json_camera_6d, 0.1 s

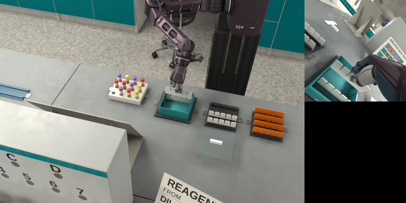R 122 -53 1519, -8 73 68, -28 64 -72, 0, tips 13 35 104, 20 45 105, 6 45 105, -8 35 48, -18 35 43. Base. Camera 1158, -1 -70 -72
{"arm": {"position": [0.122, -0.053, 1.519], "rotation": [0.958, 0.242, -0.152, -0.276, 0.641, -0.717], "gripper": 0.000, "thumb": [0.013, 0.035, 0.104], "index": [0.020, 0.045, 0.105], "middle": [0.006, 0.045, 0.105], "ring": [-0.008, 0.035, 0.048], "little": [-0.018, 0.035, 0.043]}, "base": [0.000, 0.000, 0.000]}

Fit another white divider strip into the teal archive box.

{"arm": {"position": [0.118, -0.050, 1.523], "rotation": [0.957, 0.246, -0.151, -0.278, 0.640, -0.717], "gripper": 0.000, "thumb": [0.014, 0.046, 0.099], "index": [0.019, 0.041, 0.103], "middle": [0.005, 0.040, 0.102], "ring": [-0.008, 0.036, 0.048], "little": [-0.018, 0.034, 0.044]}, "base": [0.000, 0.000, 0.000]}
